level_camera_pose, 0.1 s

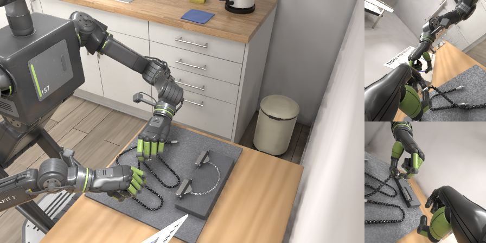R -107 734 574, 52 86 0, 82 -50 28, 9, tips 17 29 106, 18 64 108, 6 43 74, -10 40 66, -21 39 60. L -91 731 685, -10 87 -48, 32 49 81, 0, tips 19 -36 106, 19 -55 107, 7 -45 63, -10 -43 56, -22 -41 51. Base. Camera 830, 1 64 77, 100 -2 0
R473684393552586500582450528009t500500500i500500500m500500500r500500500l500500500 L477683421490587452532549581000t500500500i500500500m500500500r500500500l500500500 B500500500

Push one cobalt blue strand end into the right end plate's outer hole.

R473684393552586500582450528010 L484692417484586451534551579000t502488494i503513491r500501500
